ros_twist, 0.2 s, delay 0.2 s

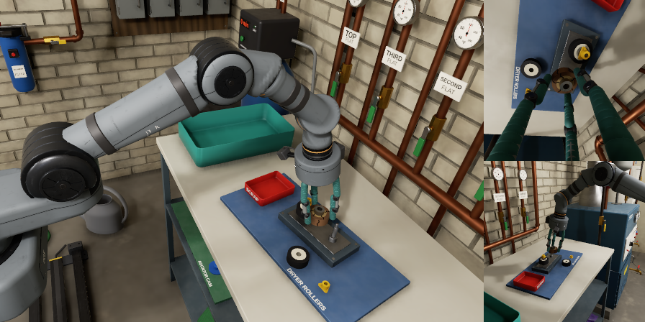R 752 33 973, 23 1 -97, 27 96 7, 56. Base. Camera 280 -504 1602, 34 74 -58, 92 -38 7

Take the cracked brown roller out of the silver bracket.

twist: {linear: {x: -0.151, y: 0.116, z: -0.134}, angular: {x: 0.00, y: 0.00, z: 0.00}}
gripper: {position: 0.047}
cmd_vel: {linear: {x: 0.000, y: 0.000}, angular: {z: 0.00}}
